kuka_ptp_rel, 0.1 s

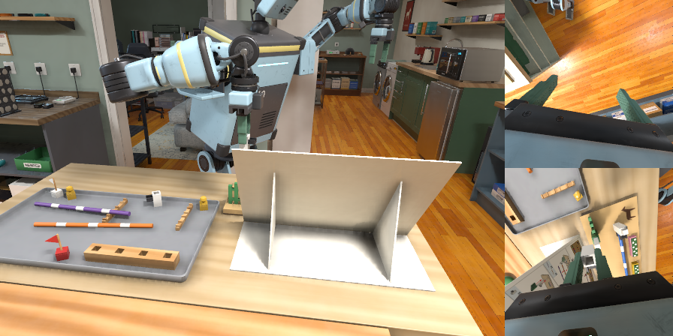R joints 105 79 -72 121 97 -104 13, 371 -393 1086, 0 0 -100, -50 87 0, 22. L joints 19 119 19 109 124 -97 26, 347 430 1231, 0 0 -100, 0 100 0, 110. Torso joints 473. Base. Camera 918 -953 1339, -62 68 -40, 73 68 1

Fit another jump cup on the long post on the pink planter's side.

R: PTP_REL {A1 -0.51, A2 -1.72, A3 -0.12, A4 -0.28, A5 -0.61, A6 0.25, A7 -0.30}
R: GRIP(0.3)
